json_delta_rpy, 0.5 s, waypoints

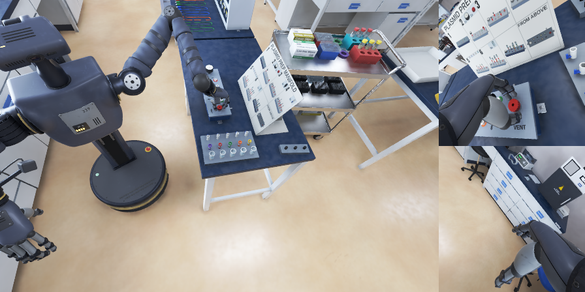R 484 -200 1034, 0 0 -100, 100 0 0, 96, tips 15 -12 123, 21 106 124, 4 106 125, -13 107 122, -28 104 102. L 266 573 877, 0 0 -100, -6 -100 0, 33, tips 15 -23 125, 24 -71 125, 6 -70 125, -10 -40 66, -21 -39 60. Base. Camera 791 104 1663, -36 36 -86, 58 81 9

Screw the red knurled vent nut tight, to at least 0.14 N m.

{"right": {"position": {"x": 0.1, "y": 0.3, "z": 0.1}}, "left": {"position": {"x": -0.9, "y": 0.2, "z": -0.9}, "rotation": {"roll": 0.2, "pitch": 0.6, "yaw": 26.2}, "thumb": {"thumb_x": -0.1, "thumb_y": -0.1, "thumb_z": 0.0}, "index": {"index_x": 0.0, "index_y": -0.5, "index_z": 0.0}, "middle": {"middle_x": 0.0, "middle_y": 0.7, "middle_z": 0.1}, "ring": {"ring_x": -0.1, "ring_y": 0.2, "ring_z": -0.4}, "little": {"little_x": 0.3, "little_y": 0.1, "little_z": 0.0}}}
